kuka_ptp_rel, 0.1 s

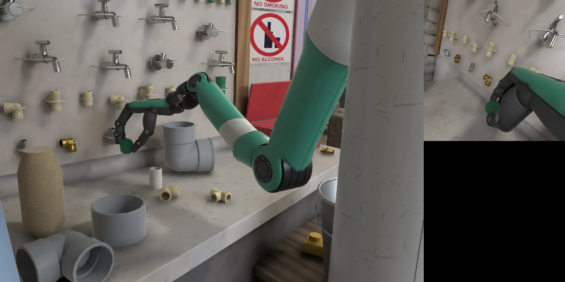R joints -35 17 99 43 -72 -30, 489 508 149, -11 43 -90, 31 87 38, 28, tips 21 31 153, 30 81 155, 5 79 154. Camera -595 178 428, 97 8 -24, 8 -100 1

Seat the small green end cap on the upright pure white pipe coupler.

PTP_REL {A1 0.84, A2 -0.54, A3 0.59, A4 -0.10, A5 -0.13, A6 3.42}
GRIP(13.9)
